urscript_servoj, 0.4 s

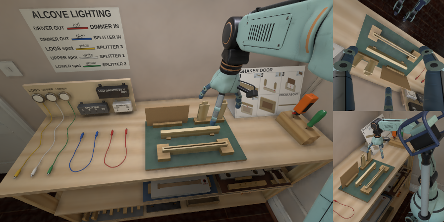R joints 4 4 94 1 74 -94, 430 -29 304, 0 0 -100, 0 100 0, 142, tips 0 -82 147, 71 41 147, -71 41 147. Torso joints 270. Base. Camera 54 201 664, 72 -8 -69, -10 -99 0
servoj([0.0693, 0.0695, 1.6354, 0.0103, 1.2941, -1.6422])
rq_move(0)
set_thumb([0.000, -0.082, 0.147])
set_index([0.071, 0.041, 0.147])
set_middle([-0.071, 0.041, 0.147])
set_torso([0.270])
set_base([0.000, 0.000, 0.0000])

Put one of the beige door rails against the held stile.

servoj([0.0882, 0.1055, 1.6002, 0.0130, 1.2936, -1.5625])
rq_move(34)
set_thumb([0.000, -0.070, 0.147])
set_index([0.061, 0.035, 0.147])
set_middle([-0.061, 0.035, 0.147])
